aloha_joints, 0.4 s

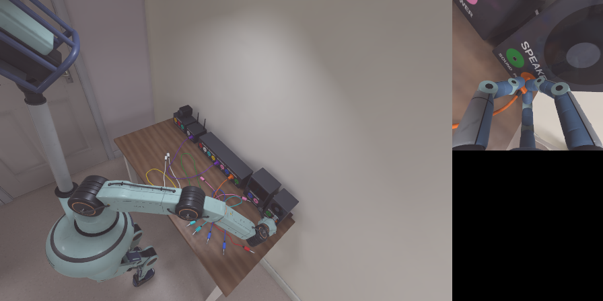R joints 48 70 49 -97 -42 134, 629 -504 859, 83 1 -56, 28 -87 41, 6, tips 0 -14 145, 5 2 142, -13 7 144. Torso joints 269. Base. Camera -31 -554 1889, 56 41 -72, 72 -67 18
[0.831, 1.230, 0.860, -1.689, -0.738, 2.331, 0.04, 0.000, -0.014, 0.145, 0.005, 0.002, 0.142, -0.013, 0.007, 0.144, 0.269, 0.000, 0.000, 0.000]

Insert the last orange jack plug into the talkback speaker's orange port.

[0.828, 1.235, 0.854, -1.683, -0.737, 2.327, 0.00, 0.000, 0.004, 0.135, -0.010, -0.006, 0.131, 0.009, -0.005, 0.129, 0.269, 0.000, 0.000, 0.000]
